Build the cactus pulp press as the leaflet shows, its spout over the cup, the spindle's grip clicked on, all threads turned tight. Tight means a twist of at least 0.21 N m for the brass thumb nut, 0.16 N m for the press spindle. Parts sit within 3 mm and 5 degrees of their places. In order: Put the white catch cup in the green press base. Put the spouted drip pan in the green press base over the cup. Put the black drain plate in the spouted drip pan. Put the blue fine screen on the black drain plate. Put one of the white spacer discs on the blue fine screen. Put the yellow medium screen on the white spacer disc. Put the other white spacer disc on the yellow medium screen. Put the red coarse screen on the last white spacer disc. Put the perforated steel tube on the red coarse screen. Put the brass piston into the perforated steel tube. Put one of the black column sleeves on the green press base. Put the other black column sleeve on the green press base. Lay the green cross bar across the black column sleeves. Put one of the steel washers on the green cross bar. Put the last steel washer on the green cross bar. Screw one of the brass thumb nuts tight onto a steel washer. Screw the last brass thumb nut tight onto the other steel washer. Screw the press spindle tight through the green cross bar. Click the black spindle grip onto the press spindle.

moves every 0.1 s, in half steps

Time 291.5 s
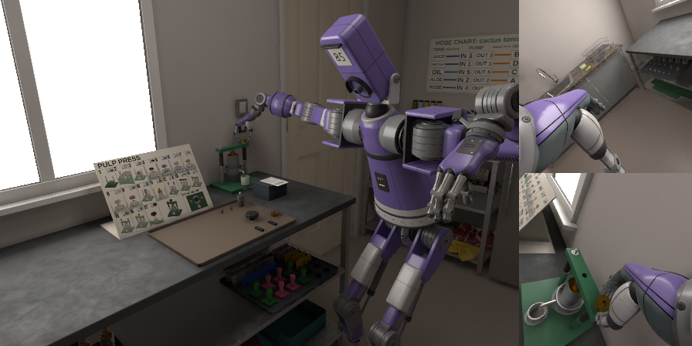C517 R476594716500600500400500508026t515526624i524568626m506566625r490540566e555558670 L591570420500600500584500555096t515512623i521394624m504394625r487393622e676552456

R500500498500530500500t501507499i499496499m500498499r500500499
R504500500500572500500t502516496i499494498m500494498r500500497
R502500500500588502500t502520495i499491498m500491497e545488509
R498500498502594502500t503517495i499490497r500500497e521488504
R498500498500598500500t503518495i499488497m499492497r500500497
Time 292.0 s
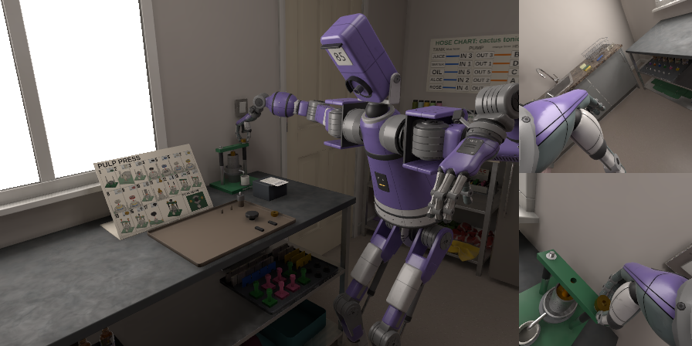C517 R476594716500600500420500560023t514528624i524566625m507565624r490540563e563556671 L591571420500600500584500555096t515512623i521394624m504394625r487393622e676552456

R498500500500608500500
R496500500500614500500r500500497e436492484
R496500500500618500500t504518495i498490497
R496500500500610500500t502509498i499496499m500497499r500500499
R496500502502606500500t501500500i500501500m500501500r500500502
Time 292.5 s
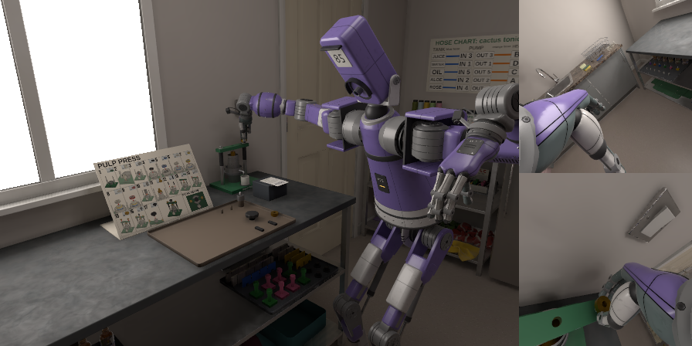C517 R476594716500600499508501600023t512526624i524564625m505564624r490540559e545554667 L591571420500600500584500555096t515512623i521394624m504394625r487393622e675553455

R498500500502572500500t502500500i500502500r500500502
R500502498500498498500t503500500i500503500m500502500
R500502500500432498500t502499500i500503500m500502500
R504500500500398498500t501499500i500504500m500502500e605488541
R504500500498388498500t500499499
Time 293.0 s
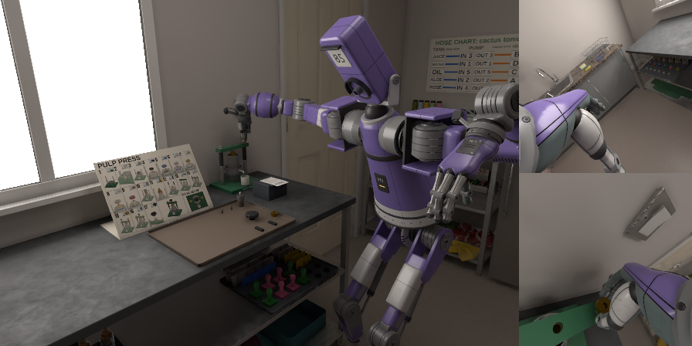C517 R475594716500600501495499600029t513523624i524568625m505567625r490540561e549553668 L591570420500600500584500555096t515512623i521394624m504394625r487393622e676553455

R500502498498384500500
R500502500498386500500
R502500500498394500500
R502500502498400502500t502499501m501501501r500500505
R500500502498406502500t502504501i500496501m501496501
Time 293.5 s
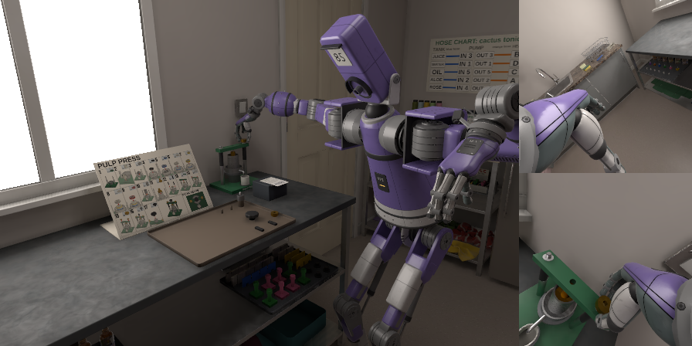C517 R476595715501600500414501551032t514522624i524570625m506568625r490540562e563555671 L591571420500600500584500555096t515512623i521394624m504394625r487393622e676553455

R498498502498408502500i500496500
R498498500500416500500t500505500i500495500
R498500500500448502500t500501499i500498499m500499499
R500500498t500508498i499495499m500496498r500500499
Rt501516496i499492498m500493497r500500497
